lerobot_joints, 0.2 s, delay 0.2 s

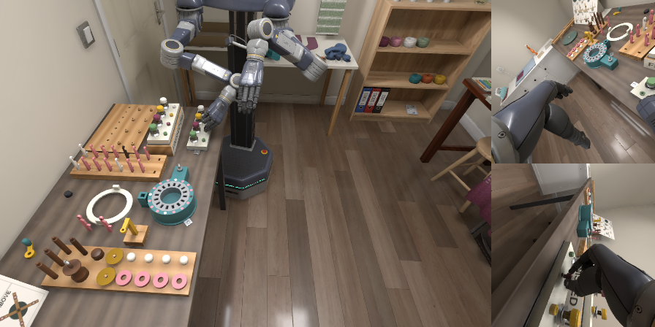R joints -11 81 -106 74 36 -100 66, 520 14 898, 18 -65 -74, 98 20 7, 4, tips 16 31 125, 16 57 126, 6 44 68, -10 42 60, -22 40 54. L joints 41 82 -55 94 56 -97 38, 559 205 1097, 0 0 -100, -100 0 0, 96, tips 15 12 123, 21 -106 124, 4 -106 125, -13 -107 122, -28 -104 102. Torso joints 566. Base. Camera 1361 421 1629, -67 -18 -72, -27 96 1
{"right_j1.pos": -10.9, "right_j2.pos": 81.2, "right_j3.pos": -106.3, "right_j4.pos": 74.3, "right_j5.pos": 35.7, "right_j6.pos": -100.1, "right_j7.pos": 66.1, "right_grip.pos": 5, "right_thumb_x.pos": 16.3, "right_thumb_y.pos": 30.7, "right_thumb_z.pos": 125.0, "right_index_x.pos": 16.0, "right_index_y.pos": 56.6, "right_index_z.pos": 125.6, "right_middle_x.pos": 6.4, "right_middle_y.pos": 43.7, "right_middle_z.pos": 67.7, "right_ring_x.pos": -9.9, "right_ring_y.pos": 41.8, "right_ring_z.pos": 59.8, "right_little_x.pos": -21.8, "right_little_y.pos": 40.2, "right_little_z.pos": 54.2, "left_j1.pos": 40.5, "left_j2.pos": 81.8, "left_j3.pos": -55.3, "left_j4.pos": 93.6, "left_j5.pos": 55.6, "left_j6.pos": -97.2, "left_j7.pos": 38.1, "left_grip.pos": 100, "left_thumb_x.pos": 15.1, "left_thumb_y.pos": 12.0, "left_thumb_z.pos": 123.1, "left_index_x.pos": 21.1, "left_index_y.pos": -105.7, "left_index_z.pos": 124.2, "left_middle_x.pos": 4.0, "left_middle_y.pos": -106.2, "left_middle_z.pos": 125.3, "left_ring_x.pos": -12.5, "left_ring_y.pos": -106.9, "left_ring_z.pos": 121.5, "left_little_x.pos": -28.1, "left_little_y.pos": -104.4, "left_little_z.pos": 102.2, "t1.pos": 566.1, "forward.pos": 0.0, "left.pos": 0.0, "turn_left.pos": 0.0}

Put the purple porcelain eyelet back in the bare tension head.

{"right_j1.pos": -11.2, "right_j2.pos": 81.2, "right_j3.pos": -104.1, "right_j4.pos": 70.8, "right_j5.pos": 39.4, "right_j6.pos": -98.6, "right_j7.pos": 60.3, "right_grip.pos": 0, "right_thumb_x.pos": 17.0, "right_thumb_y.pos": 37.3, "right_thumb_z.pos": 122.9, "right_index_x.pos": 17.0, "right_index_y.pos": 49.9, "right_index_z.pos": 123.7, "right_middle_x.pos": 6.3, "right_middle_y.pos": 43.6, "right_middle_z.pos": 67.0, "right_ring_x.pos": -10.1, "right_ring_y.pos": 41.7, "right_ring_z.pos": 59.2, "right_little_x.pos": -21.6, "right_little_y.pos": 40.1, "right_little_z.pos": 54.3, "left_j1.pos": 40.5, "left_j2.pos": 81.8, "left_j3.pos": -55.3, "left_j4.pos": 93.6, "left_j5.pos": 55.6, "left_j6.pos": -97.2, "left_j7.pos": 38.0, "left_grip.pos": 100, "left_thumb_x.pos": 15.1, "left_thumb_y.pos": 12.0, "left_thumb_z.pos": 123.1, "left_index_x.pos": 21.1, "left_index_y.pos": -105.7, "left_index_z.pos": 124.2, "left_middle_x.pos": 4.0, "left_middle_y.pos": -106.2, "left_middle_z.pos": 125.3, "left_ring_x.pos": -12.5, "left_ring_y.pos": -106.9, "left_ring_z.pos": 121.5, "left_little_x.pos": -28.1, "left_little_y.pos": -104.4, "left_little_z.pos": 102.2, "t1.pos": 566.0, "forward.pos": 0.0, "left.pos": 0.0, "turn_left.pos": 0.0}
